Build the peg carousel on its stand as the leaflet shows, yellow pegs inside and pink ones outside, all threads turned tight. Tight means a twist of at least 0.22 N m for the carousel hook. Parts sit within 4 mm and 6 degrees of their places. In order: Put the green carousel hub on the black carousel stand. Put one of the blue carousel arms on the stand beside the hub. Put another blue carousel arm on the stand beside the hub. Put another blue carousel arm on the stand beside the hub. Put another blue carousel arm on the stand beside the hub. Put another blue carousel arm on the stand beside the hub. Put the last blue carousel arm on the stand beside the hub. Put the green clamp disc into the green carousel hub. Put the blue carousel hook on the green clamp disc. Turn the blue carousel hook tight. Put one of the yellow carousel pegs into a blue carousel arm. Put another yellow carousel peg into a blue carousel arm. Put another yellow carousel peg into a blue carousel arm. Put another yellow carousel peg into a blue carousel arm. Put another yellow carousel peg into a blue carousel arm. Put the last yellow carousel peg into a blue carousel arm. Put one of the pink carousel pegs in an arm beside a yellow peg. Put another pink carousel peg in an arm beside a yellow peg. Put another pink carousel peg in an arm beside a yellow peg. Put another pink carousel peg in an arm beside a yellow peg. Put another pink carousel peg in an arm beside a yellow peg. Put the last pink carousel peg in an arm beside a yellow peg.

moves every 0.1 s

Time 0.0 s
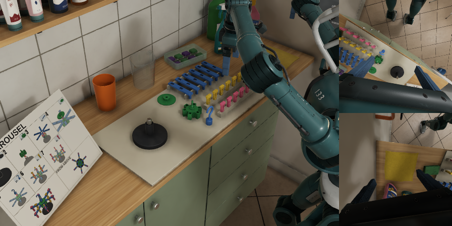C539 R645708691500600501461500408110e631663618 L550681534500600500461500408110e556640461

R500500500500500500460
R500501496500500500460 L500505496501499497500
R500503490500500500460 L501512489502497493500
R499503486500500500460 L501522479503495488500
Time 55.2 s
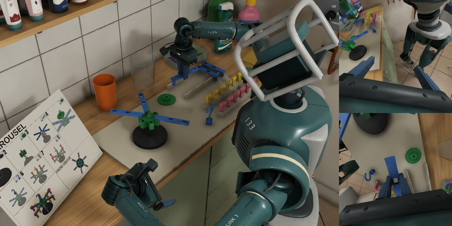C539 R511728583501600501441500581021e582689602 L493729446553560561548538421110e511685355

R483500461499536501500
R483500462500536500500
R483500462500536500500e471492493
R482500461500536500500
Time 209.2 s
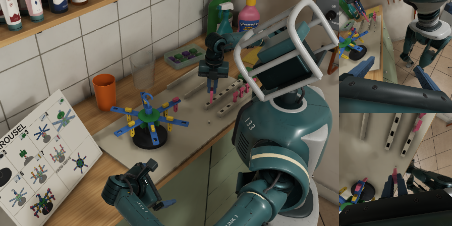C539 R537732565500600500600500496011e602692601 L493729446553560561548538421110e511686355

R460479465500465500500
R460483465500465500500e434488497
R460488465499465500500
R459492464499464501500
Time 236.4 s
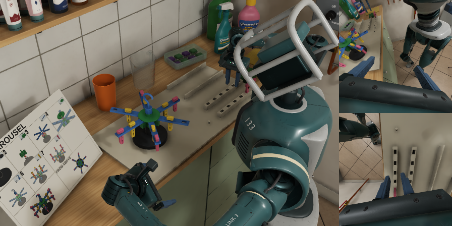C539 R564740590500600499413500550029e639695583 L493729446553560561548538421110e511685355

R538511540500512500500e526502475
R538514539500512500500e521501478
R534516536501510500500e515501483
R523517525501507499500e509501490
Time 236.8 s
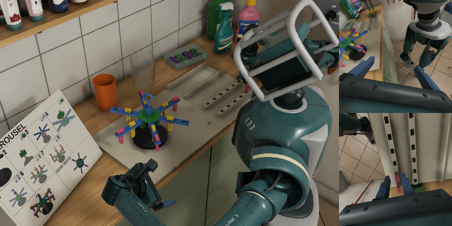C539 R579745605499600499423500563029e648696574 L493729446553560561548538421110e511685355

R512517513501504499500
R505511505
R501503501
R499500500500500500500
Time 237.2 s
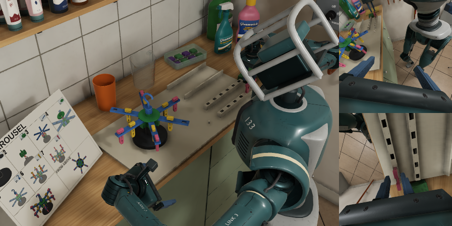C539 R584751611500600500426500567029e649696572 L493729446553560561548538421110e511685355

hold
R500501500
R501507500500501500500
R501513501500502500500
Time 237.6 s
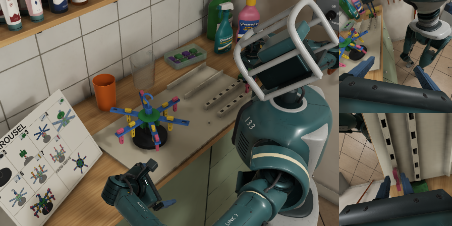C539 R584752611500600500426500568029e649696573 L493729446553560561548538421110e511685355

R501515501
R500514500
R500508500
R500502500
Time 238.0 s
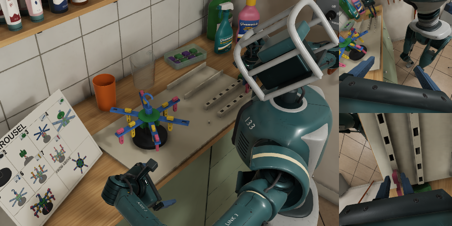C539 R584758611500600500427500568029e649696573 L493729446553560561548538421110e511685355

hold
R500500500500500500471
hold
hold
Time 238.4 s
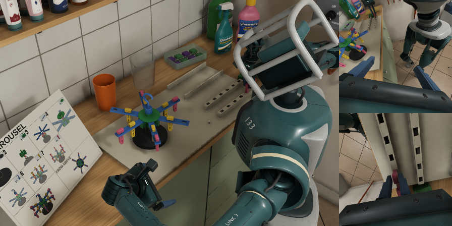C539 R584758611500600500427500568015e649696573 L493729446553560561548538421110e511685355

hold
hold
hold
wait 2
R500488499e502502498
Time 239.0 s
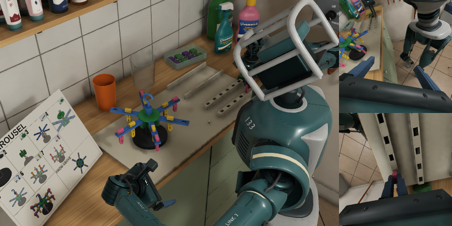C539 R584757611500600500427500568011e649696573 L493729446553560561548538421110e511685355

R497476499e499501501
R486470494500503500500e495498507
R471469488500507500500e486497517
R459472483500509500500e476496526
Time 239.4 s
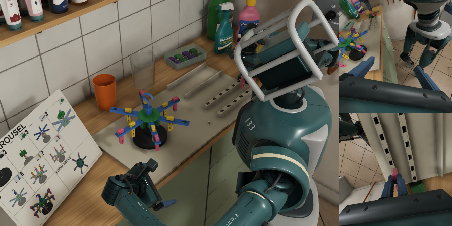C539 R575744607500600500432500573011e646695576 L493729446553560561548538421110e511685355

R453477481500510500500e469497530
R451479479499511500500e462499532
R450479479499512500500
R450479479500511500500
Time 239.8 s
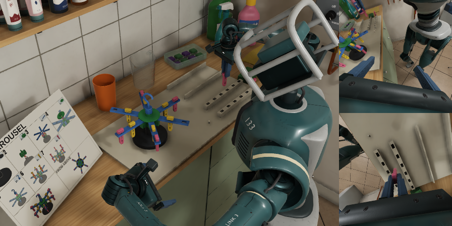C539 R553734598500600500445501584011e630694590 L493729446553560561548538421110e511685355

R449479479500511500500
R449481479500512501500
R449483479500512501500
R448486478500512500500
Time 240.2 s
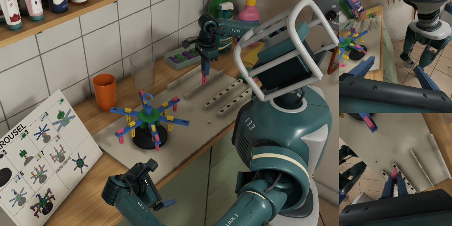C539 R534726589500600500459500591011e606692600 L493729446553560561548538421110e511685355

R446490477500512500500
R447495478500512501500
R447497478500512501500e445494497
R446499477500512501500e444491492
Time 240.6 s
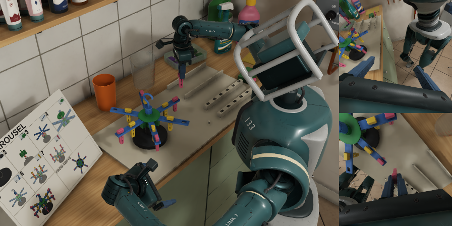C539 R507723578500600499479501598011e579690601 L493729446553560561548538421110e511685355

R446500478501512501500
R446500478501512501500
R446500478500512501500
R447501478500512501500
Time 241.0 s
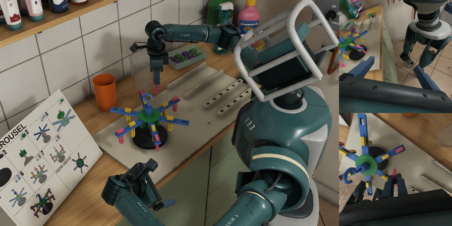C539 R483723567500600500498500600011e555687594 L493729446553560561548538421110e511685355

R446501478500512500500
R446501478500512500500
R447501479501512501500
R449501480501511501500
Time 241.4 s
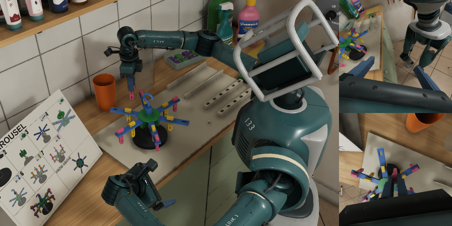C539 R459723557501600500516500599011e533685578 L493729446553560561548538421110e511685355

R451502481501511501500
R463507486501508502500
R477511492501505502500
R490509499
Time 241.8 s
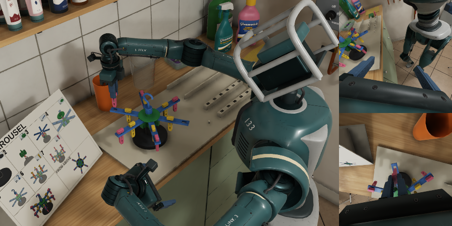C539 R445727550500600500527500596011e520684560 L493729446553560561548538421110e511685355

R497503501
R499500501500500500500
hold
hold
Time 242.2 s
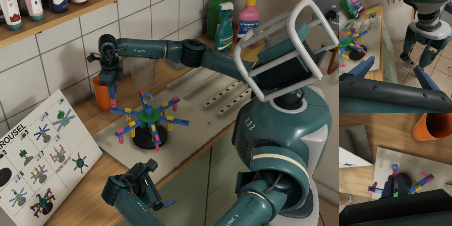C539 R445727551500600500527500596011e519684559 L493729446553560561548538421110e511685355

R501501500499499500500
R502503500
R502505500499500500500
R501508500
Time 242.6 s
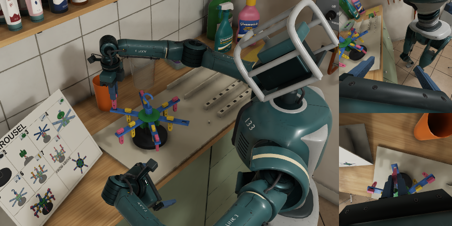C539 R446728551500600499526501596011e520685560 L493729446553560561548538421110e511685355

R500512500
R500514500
R500509500
hold
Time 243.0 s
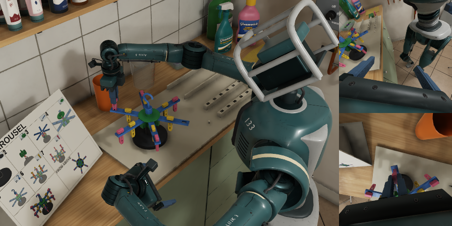C539 R446733551500600499526501596011e520688561 L493729446553560561548538421110e511685355

hold
R500504500
R500509500
R500514500
R500515500
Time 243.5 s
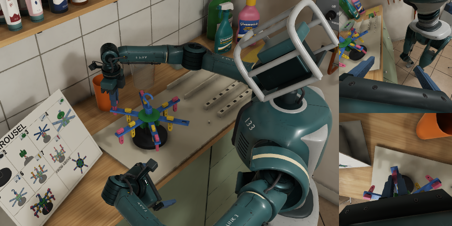C539 R446737551500600499526501596011e520690561 L493729446553560561548538421110e511685355

R500514500
R500512500
R500509500
R500505500
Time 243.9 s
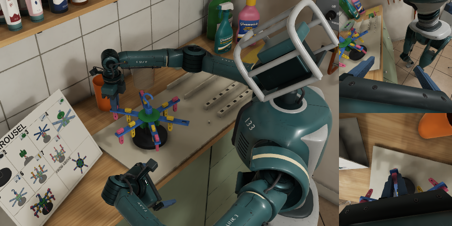C539 R446742550500600499526501596011e520692562 L493729446553560561548538421110e511685355

R500503500
hold
hold
hold
R500500500500500500518
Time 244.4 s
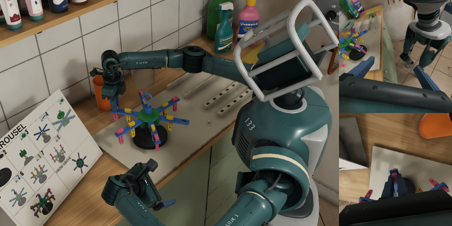C539 R445743551500600499526501596011e520693562 L493729446553560561548538421110e511685355

hold
hold
R500500500
hold
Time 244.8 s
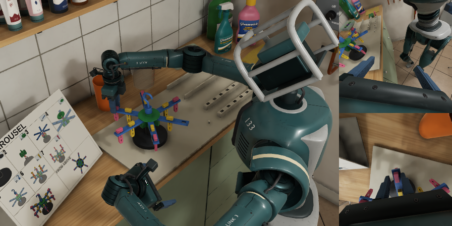C539 R445743550500600499526501596029e520693562 L493729446553560561548538421110e511685355

hold
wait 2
R501488501
R505476502500499500500
R520475509500495500500
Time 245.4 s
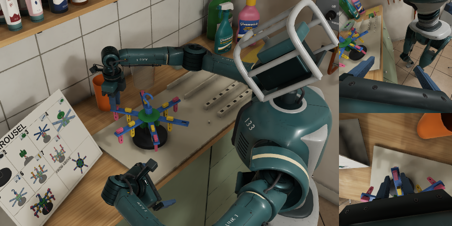C539 R446737551500600499526501597029e521690563 L493729446553560561548538421110e511685355

R538482518500492500500
R550490524500490500500
R554497525499488500500
R555500525499488499500
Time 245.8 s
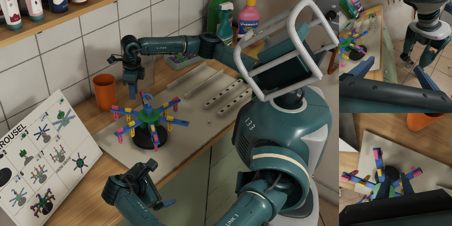C539 R466732560499600499511501599029e538690584 L493729446553560561548538421110e511685355

R555500525500488499500
R555501525500488499500
R556501525500488499500
R556500525500488499500
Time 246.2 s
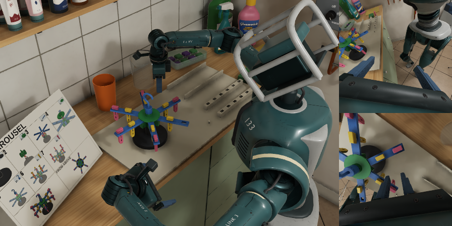C539 R491732572499600499493501600029e561692597 L493729446553560561548538421110e511685355

R555500525500488499500
R555501526500488499500
R556501526499488499500
R555502525499488499500
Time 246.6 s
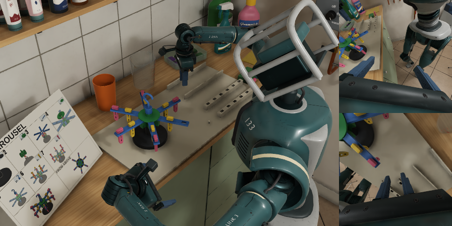C539 R512733582500600500477500597029e587692602 L493729446553560561548538421110e511685355

R556504526500488499500
R555507525500488499500
R555508525500489500500
R554509525500489500500e556501480 Le500499500
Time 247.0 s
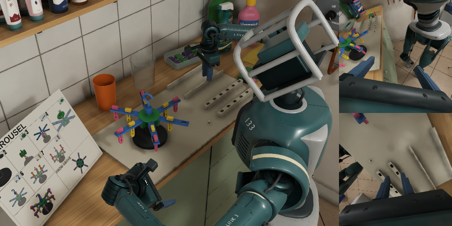C539 R539735595500600499458501591029e615691598 L493729446553560561548538421110e511685355

R554511525500488499500e552503477
R554511525500488499500e547502474
R554511525500488500500e542501472
R554511524500488500500e538502471
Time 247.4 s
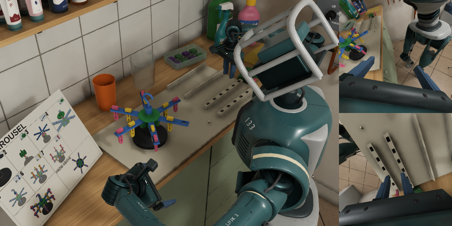C539 R563740606500600499442501581029e636692586 L493729446553560561548538421110e511685355

R554511525501489500500
R552512524501489499500
R548513522500489499500
R535517516500492500500e513503485
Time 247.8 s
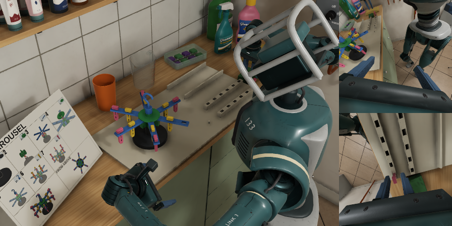C539 R586746617500600499429500570029e648692574 L493729446553560561548538421110e511685355

R519518509500496500500e507505492
R507512504e502502498
Re499502500
hold
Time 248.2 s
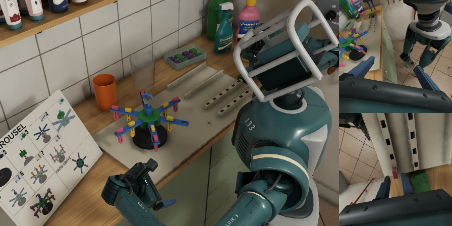C539 R591751619500600499427500568029e650694572 L493729446553560561548538421110e511685355

R500500500
R500501500
R500506499
R501512499500501500500
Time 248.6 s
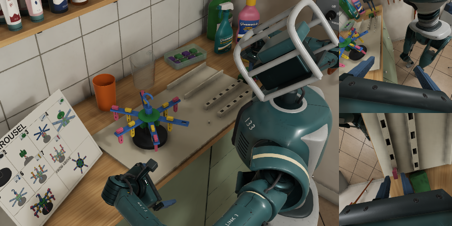C539 R591752619500600499427500568029e650694572 L493729446553560561548538421110e511685355

R501514500
R500513500
R500507500
R500502500
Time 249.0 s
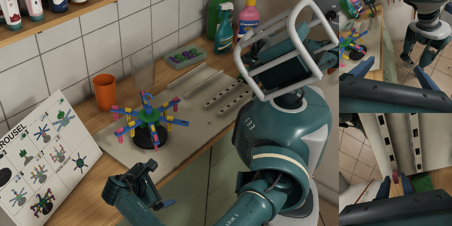C539 R592757619500600499427500568029e650694572 L493729446553560561548538421110e511685355

hold
R500500500500500500471
hold
hold
hold
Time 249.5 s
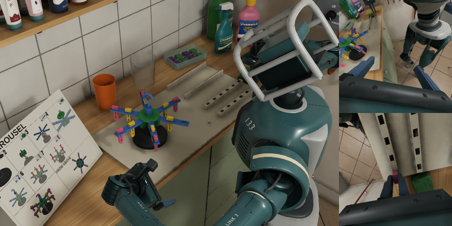C539 R592757619500600499427500568012e650694572 L493729446553560561548538421110e511685355

hold
hold
hold
hold
R500488500
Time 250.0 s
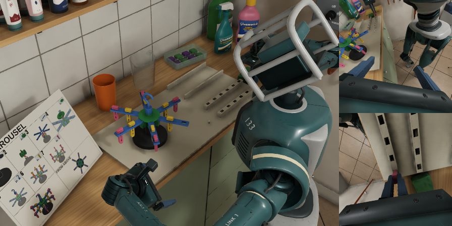C539 R592756619500600499427500568011e650694572 L493729446553560561548538421110e511685355

R498477498500499500500
R491470490500494500500e500496501
R482468481500487500500e499499503
R473470472500481500500e495499507
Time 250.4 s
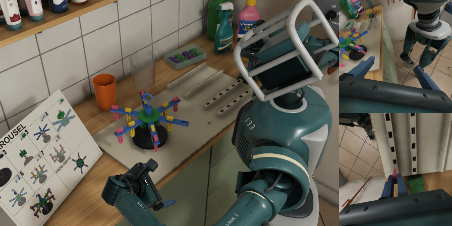C539 R586743613500600500418500558011e650693572 L493729446553560561548538421110e511685355

R468473466500477500500e491498512
R465475464499476500500e487493515 Le500500500
R465476464499476500500e483488518
R464477463499475500500e478485521
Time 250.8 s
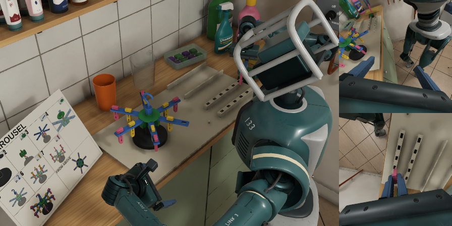C539 R571732597500600500403500524011e645690578 L493729446553560561548538421110e511685355

R464478462499474500500e475486523
R463482461499474500500e468494527
R462486460499474500500e458503531
R462491460499473500500e449507531
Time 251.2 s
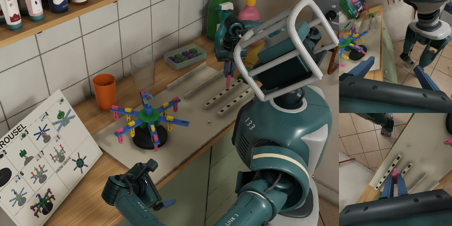C539 R555724579501600500401501483011e630687590 L493729446553560561548538421110e511685355

R461495459499472500500e442507529
R461498459500473500500e434510525
R461500458499473500500e429511519
R461501458499472500500e425509511
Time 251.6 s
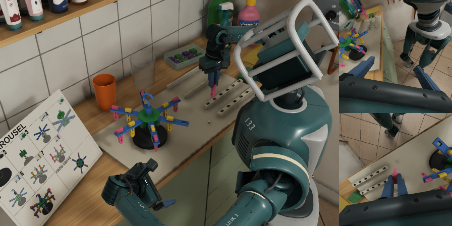C539 R538723561501600500417501444011e600691601 L493729446553560561548538421110e511685355

R461500459500472500500e426506503 Le500502500
R461500459500472501500e428504495
R461500458499473501500e434497488 Le500502500
R462501459499473500500e443487484 Le500499500
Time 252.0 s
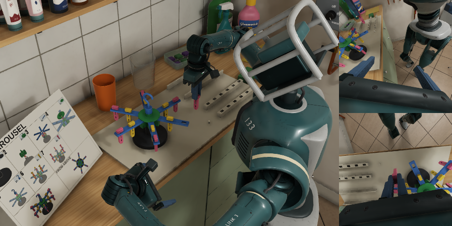C539 R521723542501600500448501414011e568692599 L493729446553560561548538421110e511685355

R465503463499475500500e451486482
R474507473499482501500e467495486 Le499501501
R484511484500489501500
R494508494
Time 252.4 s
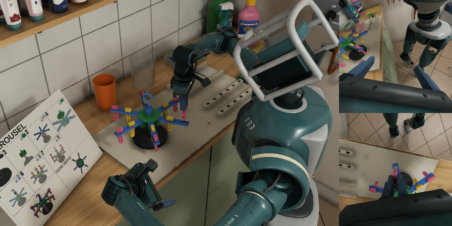C539 R511727532501600501471501404011e552689593 L493729446553560561548538421110e511685355

R498503499
R500501500499500500500
hold
hold
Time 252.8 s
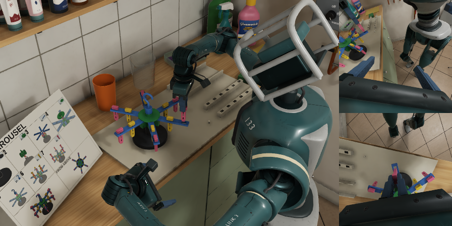C539 R511727531501600500471500404011e551690593 L493729446553560561548538421110e511685355

R502501500501500501500
R503503500501499502500
R502505500
R500507500
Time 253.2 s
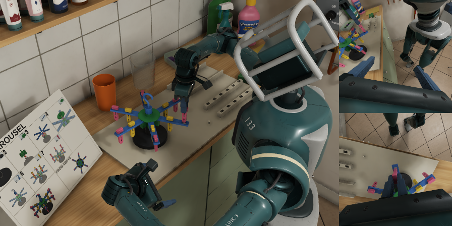C539 R512729531499600501472501404011e552690593 L493729446553560561548538421110e511685355

R499512500
R500515500
R500510500
R500503500
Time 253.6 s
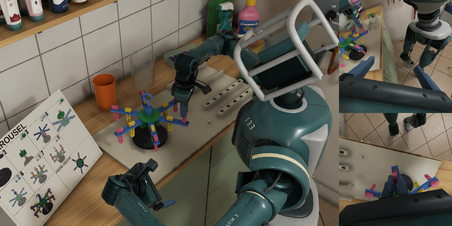C539 R511733531499600501472501404011e552693593 L493729446553560561548538421110e511685355

hold
hold
R501503502500499500500
R501507503500498500500
R501509505500497500500
